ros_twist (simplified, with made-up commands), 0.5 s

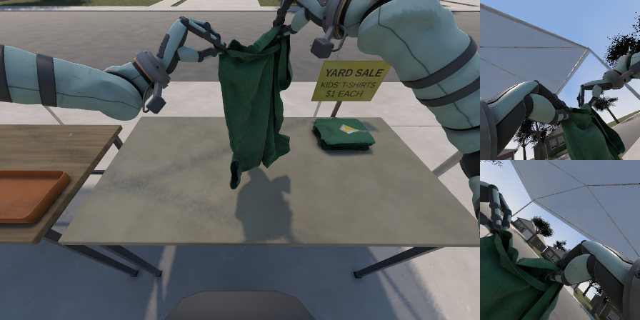R 575 -79 502, 62 42 -66, 55 36 75, 0, tips 13 31 105, 18 41 105, 3 40 105. L 519 39 485, 39 -89 -24, -31 12 -94, 0, tips 11 -34 105, 18 -41 105, 3 -42 106. Base. Head 0 41. Camera 133 0 587, 67 0 -74, 0 -100 0

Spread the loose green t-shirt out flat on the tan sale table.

right_twist: {linear: {x: -0.004, y: 0.023, z: -0.019}, angular: {x: 0.00, y: -0.01, z: 0.08}}
right_gripper: {position: 0.000}
right_thumb: {thumb_x: 0.000, thumb_y: 0.000, thumb_z: 0.000}
right_index: {index_x: 0.000, index_y: 0.000, index_z: 0.000}
right_middle: {middle_x: 0.000, middle_y: 0.000, middle_z: 0.000}
left_twist: {linear: {x: 0.016, y: 0.024, z: 0.051}, angular: {x: 0.29, y: 0.10, z: 0.16}}
left_gripper: {position: 0.000}
left_thumb: {thumb_x: 0.000, thumb_y: 0.000, thumb_z: 0.000}
left_index: {index_x: 0.000, index_y: 0.000, index_z: 0.000}
left_middle: {middle_x: 0.000, middle_y: 0.000, middle_z: 0.000}
cmd_vel: {linear: {x: 0.000, y: 0.000}, angular: {z: 0.000}}
head: {pan: 0.00, tilt: 0.00}
